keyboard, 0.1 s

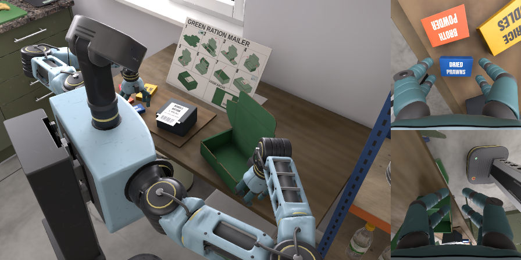R 169 828 634, -10 98 18, -85 0 -52, 23, tips 19 -20 131, 19 19 131, -19 19 131, -19 -20 131. L -232 913 1138, 0 100 0, 85 0 53, 80, tips 19 49 131, 19 -48 131, -19 -48 131, -19 48 131. Base. Camera 1815, 1 68 74, 100 -1 0

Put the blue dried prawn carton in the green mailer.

L> f1
